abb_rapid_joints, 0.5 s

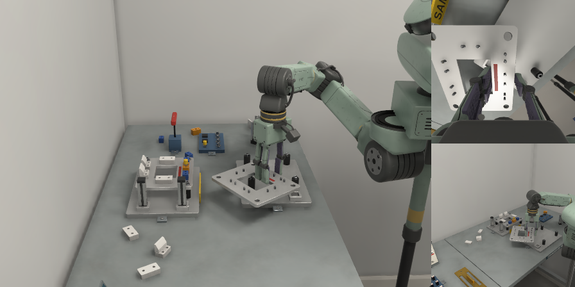R joints 68 104 -60 131 -59 102 -64, 532 11 89, 1 0 -100, -72 -69 0, 44. Torso joints 568. Base. Camera 537 1150 669, 11 -91 -40, -99 -12 -1
MoveAbsJ [67.8,104.4,-59.9,130.9,-59.3,101.7,-63.6], vmax, fine, tool0;
g_MoveTo 44.5;
Set_torso [568.3];
Set_base [0.0,0.0,0.0];

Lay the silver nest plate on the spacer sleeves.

MoveAbsJ [87.2,105.6,-57.9,134.5,-56.3,99.9,-57.4], vmax, fine, tool0;
g_MoveTo 34.9;
Set_base [-0.2,-0.2,0.0];
